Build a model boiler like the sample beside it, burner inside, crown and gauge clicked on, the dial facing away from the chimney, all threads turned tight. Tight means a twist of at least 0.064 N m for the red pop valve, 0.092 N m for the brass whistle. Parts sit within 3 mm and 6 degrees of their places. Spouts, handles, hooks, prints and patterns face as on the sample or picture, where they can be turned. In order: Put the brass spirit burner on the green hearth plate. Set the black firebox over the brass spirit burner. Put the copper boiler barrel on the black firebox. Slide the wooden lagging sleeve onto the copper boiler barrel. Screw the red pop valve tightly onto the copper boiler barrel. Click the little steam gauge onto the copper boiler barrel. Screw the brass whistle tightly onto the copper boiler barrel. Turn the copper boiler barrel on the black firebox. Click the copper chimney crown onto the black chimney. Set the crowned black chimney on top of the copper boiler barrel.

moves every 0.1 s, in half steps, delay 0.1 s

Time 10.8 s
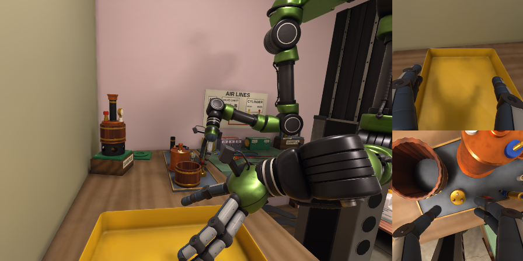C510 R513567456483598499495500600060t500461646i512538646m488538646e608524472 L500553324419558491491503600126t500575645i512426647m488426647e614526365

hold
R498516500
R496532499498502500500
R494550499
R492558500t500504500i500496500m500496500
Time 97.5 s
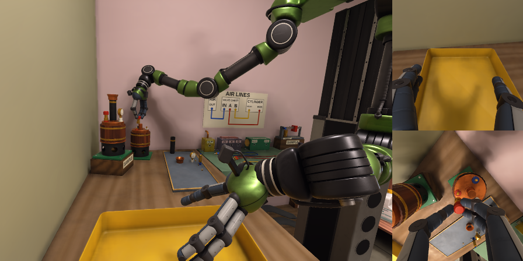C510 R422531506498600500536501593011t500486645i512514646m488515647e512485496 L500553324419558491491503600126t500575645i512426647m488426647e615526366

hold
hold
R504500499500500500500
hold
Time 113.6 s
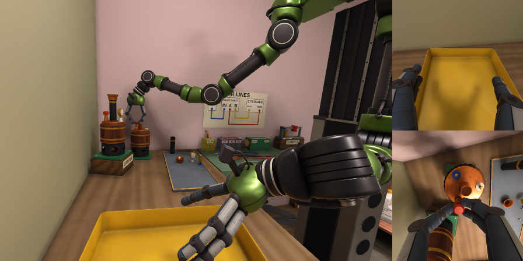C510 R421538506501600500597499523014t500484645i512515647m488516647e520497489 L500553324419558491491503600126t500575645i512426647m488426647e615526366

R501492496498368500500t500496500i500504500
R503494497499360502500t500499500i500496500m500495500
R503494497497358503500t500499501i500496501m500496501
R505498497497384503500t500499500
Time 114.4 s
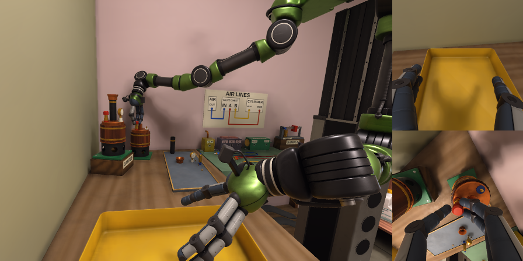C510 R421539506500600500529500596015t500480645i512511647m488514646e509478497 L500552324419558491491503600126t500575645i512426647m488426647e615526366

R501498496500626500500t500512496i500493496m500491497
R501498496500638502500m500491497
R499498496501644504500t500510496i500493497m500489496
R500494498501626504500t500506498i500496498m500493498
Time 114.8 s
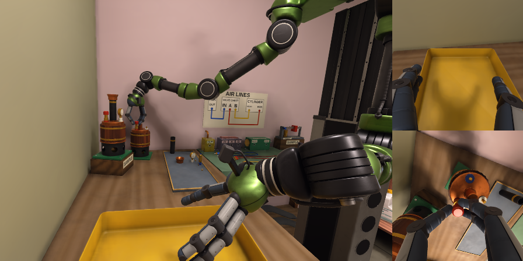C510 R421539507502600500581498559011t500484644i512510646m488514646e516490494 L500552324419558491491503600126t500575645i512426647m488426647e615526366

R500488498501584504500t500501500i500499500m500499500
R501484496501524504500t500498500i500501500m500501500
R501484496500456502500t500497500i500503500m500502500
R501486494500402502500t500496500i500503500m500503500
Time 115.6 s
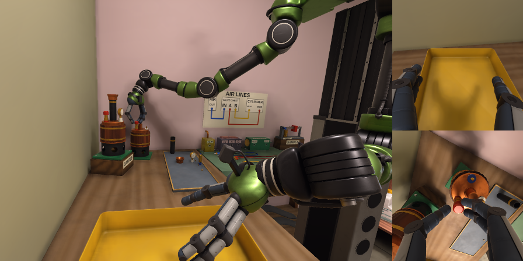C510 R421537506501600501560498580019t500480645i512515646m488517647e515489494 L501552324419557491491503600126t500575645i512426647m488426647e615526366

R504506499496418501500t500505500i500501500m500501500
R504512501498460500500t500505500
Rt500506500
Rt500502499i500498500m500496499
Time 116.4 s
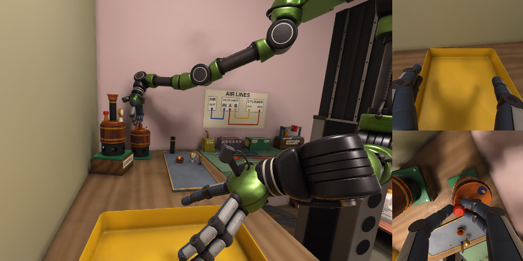C510 R421539506500600500517500599012t500485645i512513646m488515646e506474498 L500553324419558491491503600126t500575645i512426647m488426647e615526366

R502498500500534500500
R501496498500576500500
R501496498500610500500
R501496498500630502500
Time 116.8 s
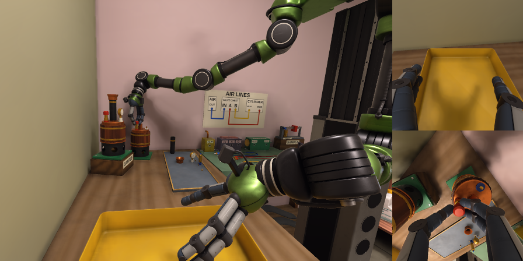C510 R421539506501600501541499591011t500486645i512513646m488515646e509479497 L500553324419558491491503600126t500575645i512426647m488426647e615526366

R502496500500638502500
R502496500500642502500
R502492500499614504500t500505498i500497499m500496499
R506486499t500499500i500501500m500501500
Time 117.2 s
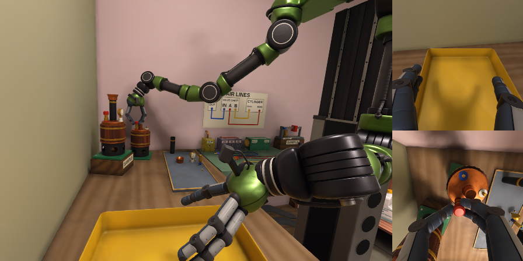C510 R421539507502600500594498535011t500486645i512513646m488515647e519494492 L500552324419558491491503600126t500575645i512426647m488426647e615526366

R506484499501500504500t500498500i500502500m500502500
R503484497502436501500t500497500i500503500m500503500
R503488497502390500500t500497500i500504500m500504500
R503494495500366500500t500499500i500502500m500501500
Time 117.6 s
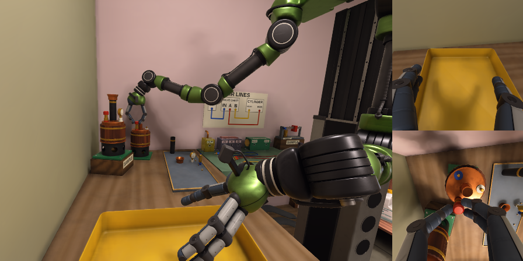C510 R421537507500600501593500538017t500482645i512515646m488518647e521497490 L500552324419557491491503600126t500575645i512426647m488426647e615526366

R503496497498358500500i500497501m500494500
R505496497498358500500t500500501m500494500
R505500497496386501500t500499500m500494499
R504508499496432501500i500495500m500494500
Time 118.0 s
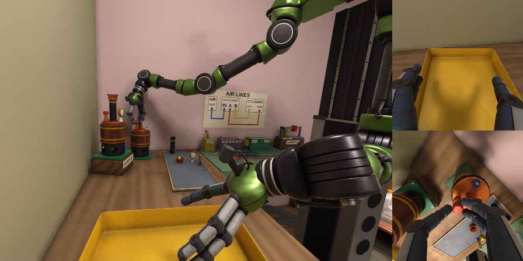C510 R421537506501600501537499593016t500481646i512514647m488515647e512484496 L500553324419558491491503600126t500575645i512426647m488426647e615526366

R502510500498498500500i500494500m500499500
R502506500500562502500t500503499i500497499m500498499
R501502498500608500500t500508498i500496498m500496498
R501500496500632500500t500512496i500495497m500492497
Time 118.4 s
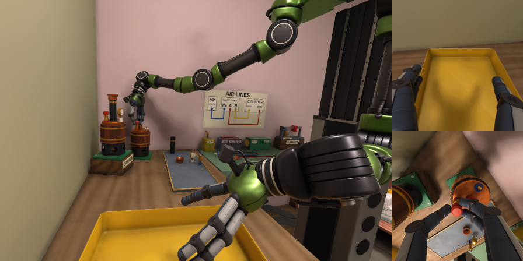C510 R421539507500600501538499592014t500481645i512510647m488513647e509479497 L500552324419557491491503600126t500575645i512426647m488426647e615526366

R501498496500640502500t500512496i500494497m500491497
R500498498500644502500i500493497m500490496
R500494500499618504500t500505498i500497498m500495498
R502488500499574504500t500499500i500500501m500499500
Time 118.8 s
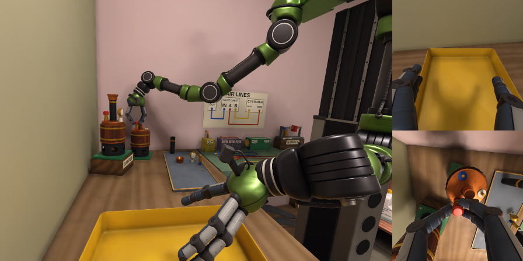C510 R421539507502600500593498537011t500483645i512510646m488513646e519494492 L501552324419558491491503600126t500575645i512426647m488426647e615526366

R501484498501510504500t500498500i500502500m500502500
R501484498502442501500t500497500i500503500m500503500
R501488498502394501500t500496500i500504499m500504499
R503492497500368500500t500495501i500508500m500506500
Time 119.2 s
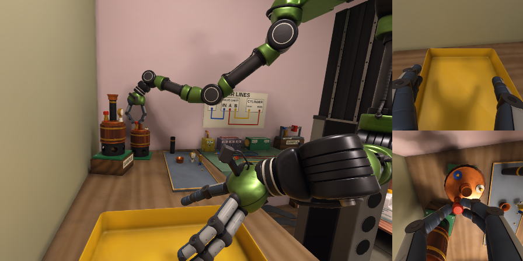C510 R421537507501600501593499536017t500480645i512513647m488515647e521497490 L500552324419558491491503600126t500575645i512426647m488426647e615526366

R503496497498360500500t500503501i500496500m500495500
R503496497498358500500t500504500i500496500m500496500
R503500497496382501500t500505500i500495500m500495500
R504508499496426501500t500503500i500495500m500495500
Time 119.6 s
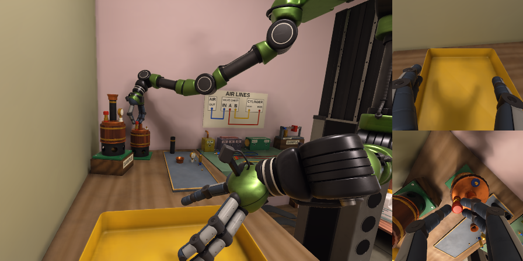C510 R421538506501600501539499592016t500481646i512513647m488514647e512485496 L500552324419557491491503600126t500575645i512426647m488426647e615526366

R504510499498490500500t500501500i500500501m500495500
R504508499500556502500t500503499i500498499m500498499
R503502497500604502500t500508497i500496498m500496498
R501500498500630500500t500512495i500492496m500493496
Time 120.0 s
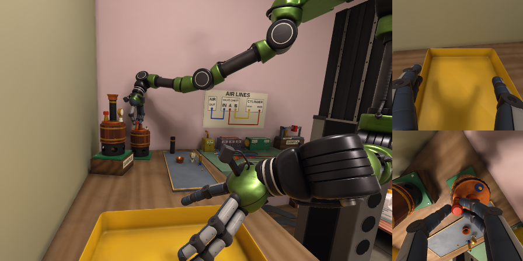C510 R421539507500600501536499593013t500482646i512512647m488512647e509479497 L501552324419557491491503600126t500575645i512426647m488426647e615526366

R500500498498640500500t500512495
R500500500499644502500i500492497m500492497
R500496500501624504500t500506498i500496499m500496499
R502490500501580504500t500500501i500499500m500499500
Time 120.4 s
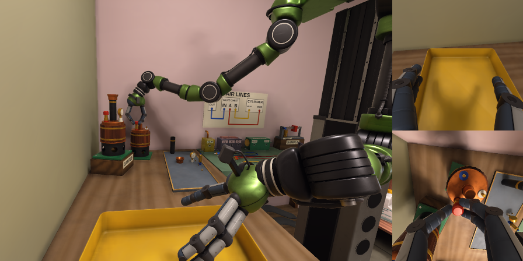C510 R421539507502600500592499540011t500483645i512511646m488512646e519494492 L500553324419558491491503600126t500575645i512426647m488426647e615526366

R502486500501518504500t500498500i500501500m500501500
R501486498500450502500t500497500i500503500m500502500
R501488498500398502500t500496500i500504500m500504500
R501490498500370500500t500495500i500508500m500507500
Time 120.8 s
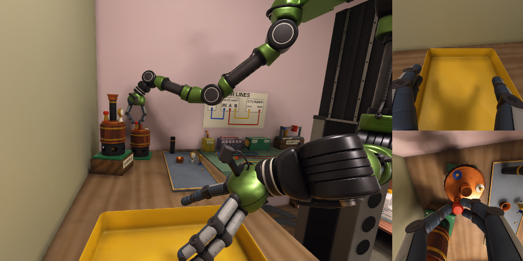C510 R421538507501600500594499535016t500481645i512514647m488514646e521497490 L500553324419558491491503600126t500575645i512426647m488426647e615526366

R503494497498360500500t500504500i500495500m500501500
R503496497498358500500t500504500i500495500m500501500
R505500497497378503500i500495500m500500501
R504506499497422503500t500499500i500494499m500501500
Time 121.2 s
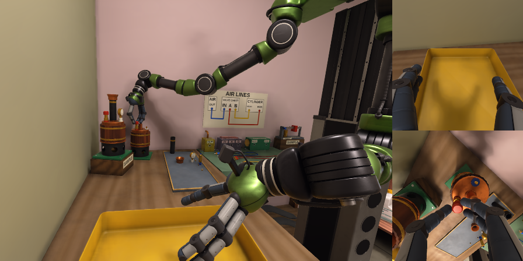C510 R421538506501600501540499592017t500481645i512513647m488517646e512485496 L500552324419557491491503600126t500575645i512426647m488426647e615526366

R504510499t500503499i500496498m500497499
R504508499t500507498i500494498m500494498
Rt500506498i500497499m500496499
Rt500506498i500497499m500497499
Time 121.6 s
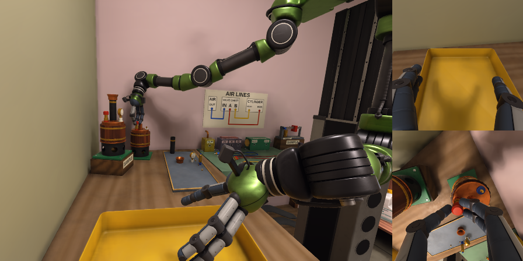C510 R421539506500600500517500599013t500483645i512511646m488515646e507475498 L500552324419557491491503600126t500575645i512426647m488426647e615526366

R504502499t500506498i500495498m500497499
Rt500507498i500494498m500496499
Rt500508497i500493497
R504502499502506500500t500510496i500492497m500495498
R504500499502540500500m500495498
R503500497502584500500i500492497m500494498
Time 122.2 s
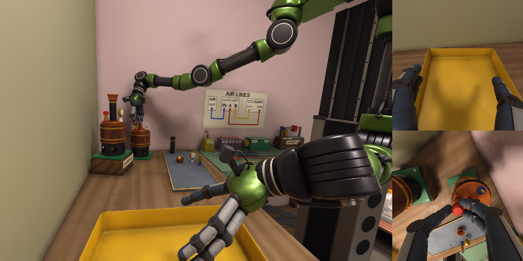C510 R421539506500600500517500598012t500483644i512511646m488514646e507475498 L500553324419557491491503600126t500575645i512426647m488426647e615526366

R503498497500618500500
R503498497500636502500
R504498499499642502500
R504498499499640504500t500508497i500493498m500495498
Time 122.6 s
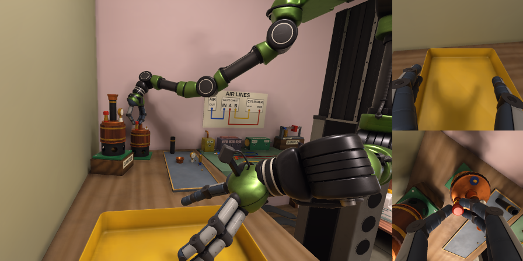C510 R421539506501600501567499574011t500484644i512511646m488513645e515490494 L500552324419558491491503600126t500575645i512426647m488426647e615526366

R501494498499606504500t500503499i500497499m500498499
R501488498t500499500i500501500m500501500
R501486496500488502500t500498500i500502500m500502500
R501486496502426500500t500497500i500503500m500503500
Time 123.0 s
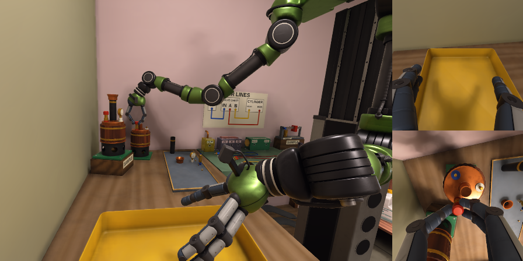C510 R422539507501600500598500519013t500483645i512512646m488514646e521498489 L500553324419558491491503600126t500575645i512426647m488426647e615526366

R501488496502384500500t500497500i500503500m500503500
R503492495500366500500t500500501i500501500m500500501
R503494497498360500500t500503501m500497501
R503496497496360501500m500497501
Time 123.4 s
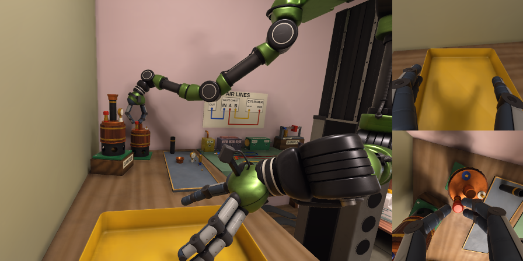C510 R422537506501600502575498566019t500480645i512516646m488517646e517492493 L501552324419557491491503600126t500575645i512426647m488426647e615526366

R504502499496394501500t500505500m500496500
R504510499t500505500m500495500
R504510499498514500500t500501500m500499500
R502506500500576500500t500504498i500497499m500497499
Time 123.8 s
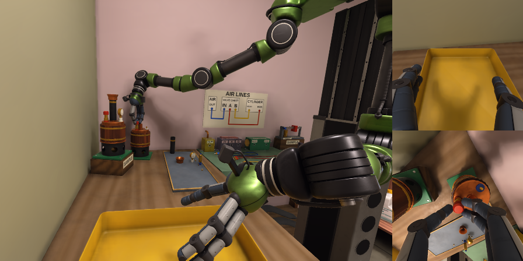C510 R422538506500600501520499598014t500484646i512516647m488514647e508477497 L500553324419558491491503600126t500575645i512426647m488426647e615526366

R502504500500620502500t500508496i500493498m500493497
R500502498500638502500t500512495i500491497m500491496
R500500500500644502500
R500500500501642504500t500509497i500494498m500493498
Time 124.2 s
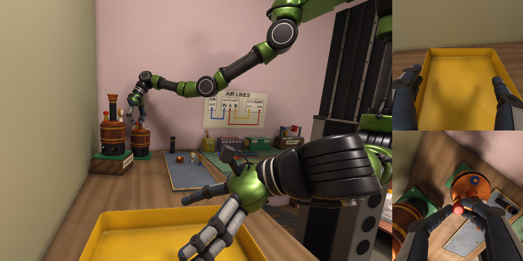C510 R421539506501600501567498575011t500485645i512514646m488513646e515490494 L501553324419558491491503600126t500575645i512426647m488426647e615526366

R500494500501608504500t500504499i500498499m500497499
R502488500501560504500t500499500i500501500m500501500
R502486500500488502500t500498500i500502500m500502500
R502488500500426502500t500497500i500503500m500503500
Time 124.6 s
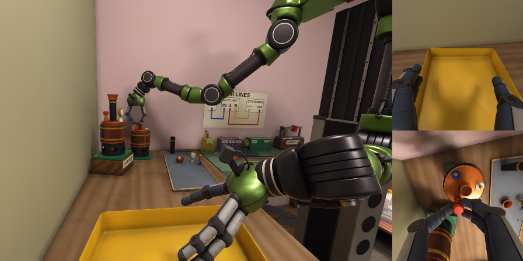C510 R421538506501600500598499519014t500483645i512515646m488514646e521497489 L500553324419558491491503600126t500575645i512426647m488426647e615526366

R501490498500384502500t500496500i500504500m500504500
R503494495498366500500t500502500i500498500m500501500
R503494497498360500500t500504500i500496500
R505494497498360500500m500500501
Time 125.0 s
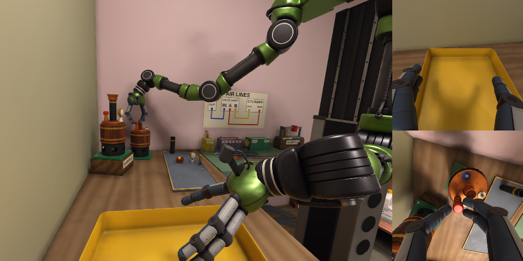C510 R422538506501600502575498566019t500480645i512518646m488517646e517492493 L501552324419557491491503600126t500575645i512426647m488426647e615526366

R505502497496394501500t500499500i500496500
R504510499496442501500t500503499i500498499m500498499
R504512499498514500500t500507497i500495498m500494497
R502506500500576500500m500494498
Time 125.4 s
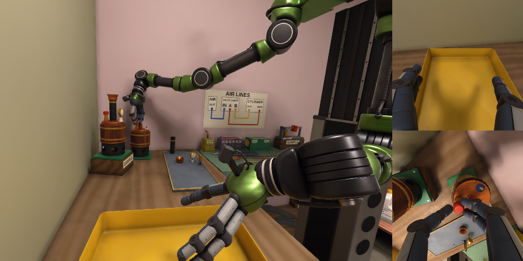C510 R422538506500600501520499598015t500483645i512515647m488516647e508477497 L500553324419558491491503600126t500575645i512426647m488426647e615526366

R501502498500618502500
R501500498500638502500t500507498i500495499m500495499
R502500500500644502500t500508497i500494498m500494498
R502500500500642502500t500507497i500495498m500495498
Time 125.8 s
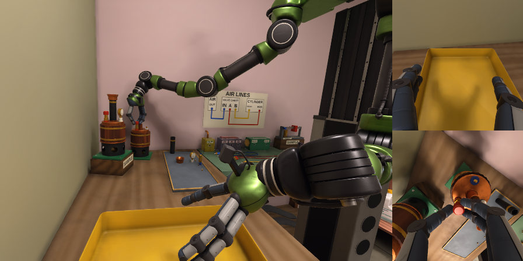C510 R421539506501600501567499575012t500485644i512513646m488514646e515490494 L501552324419557491491503600126t500575645i512426647m488426647e615526366

R502494500501608504500t500503499i500498499m500498499
R504488499501558504500t500499500i500501500m500501500
R503486497501488504500t500498500i500502500m500503500
R501486498500426502500t500497500i500504500m500504500
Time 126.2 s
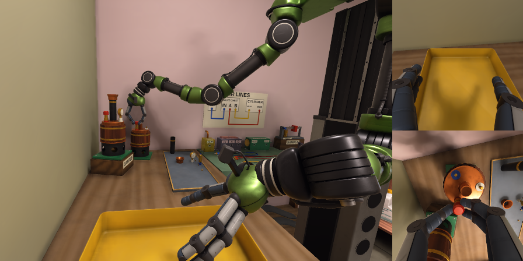C510 R421539506501600501598499519013t500484645i512513646m488515646e521498489 L500553324419558491491503600126t500575645i512426647m488426647e615526366

R501490498500384500500t500497500i500504500m500504500
R503494497498366500500t500498501i500499501m500499501
R503496497498360500500i500497501m500496501
R503496497498360500500t500499501
